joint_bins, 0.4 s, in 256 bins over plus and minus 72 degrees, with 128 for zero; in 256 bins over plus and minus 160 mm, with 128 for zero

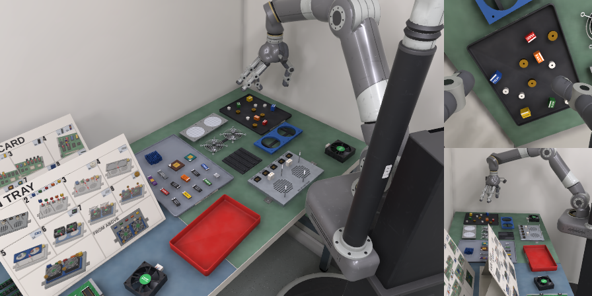R joints -2 35 5 75 -26 84 -106, 689 63 186, -2 1 -100, 2 100 1, 84, tips 0 -60 176, 30 125 157, 0 47 178, -30 125 157. Torso joints 736. Base. Camera -482 576 885, 75 -19 -63, -27 -96 -3

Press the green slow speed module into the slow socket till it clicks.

123 138 122 116 132 131 159 86 128 138 128 128 128 128 128 116 128 128 128 128 128 128 128 128
